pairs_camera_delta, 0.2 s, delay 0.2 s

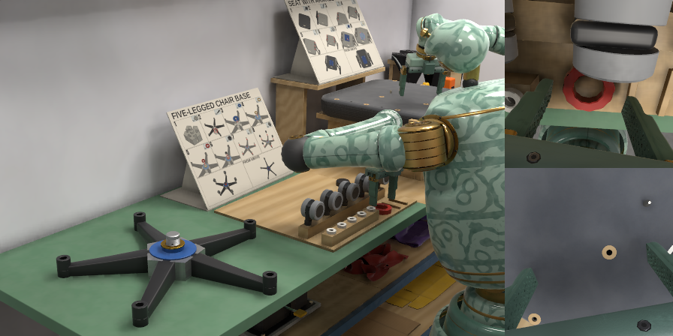R 529 -242 2212, -3 85 53, 100 -3 9, 110. L 362 84 1956, -1 95 32, 75 -21 63, 70. Base. Camera 758, 0 -95 -32

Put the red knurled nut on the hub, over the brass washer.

R: position x=+0 y=+0 z=+0 | L: position x=-1 y=+19 z=+7 rotation rx=+0.0 ry=-0.1 rz=+0.0 | base forward=+0 left=+0 turn_left=+0.0
